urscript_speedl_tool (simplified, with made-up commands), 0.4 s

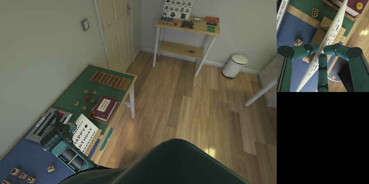R -369 686 262, 4 92 38, 94 10 -33, 11, tips 0 -18 150, 9 5 147, -12 7 149. Base. Head -52 52. Camera 870, 0 78 62, 100 0 0

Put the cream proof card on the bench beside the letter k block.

speedl(in_tool([0.012, -0.046, -0.106, 0.07, 0.01, 0.03]), a=5)
rq_move(186)
set_thumb([0.000, -0.018, 0.007])
set_index([0.026, 0.016, 0.011])
set_middle([-0.021, 0.013, 0.009])
set_base([0.000, 0.000, 0.000])
set_head([0.00, 0.00])
